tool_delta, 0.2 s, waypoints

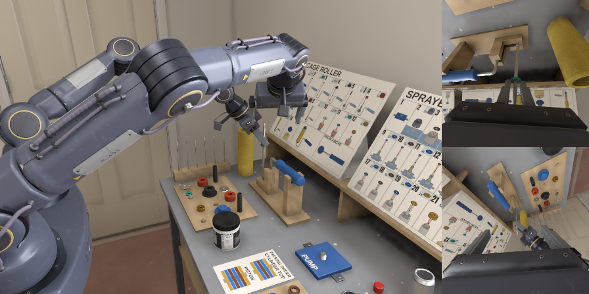R 132 296 852, 0 82 57, -100 0 -1, 110. L 130 445 1054, 59 81 6, -10 0 100, 20. Base. Camera 1424, -1 40 92, 100 3 0

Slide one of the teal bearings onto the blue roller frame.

R500500500 L529499540500500500492
